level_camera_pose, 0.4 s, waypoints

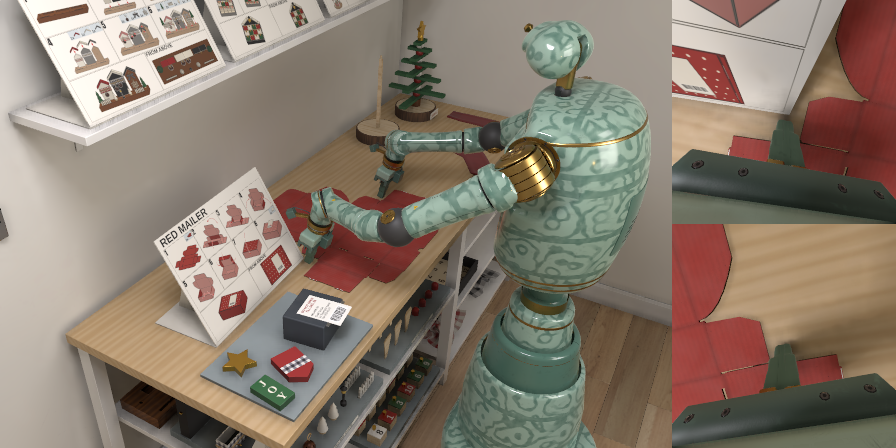R 161 1129 1953, -22 97 13, 52 0 85, 0. L -68 1128 1580, -22 96 14, 51 0 86, 0. Base. Camera 1143, 0 54 84, 100 -1 0
R540782738478597513552500585000 L483782645478596514551500586000 B500500500

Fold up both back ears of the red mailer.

R545783733478597513552500585000 L492783644478597514551499586000
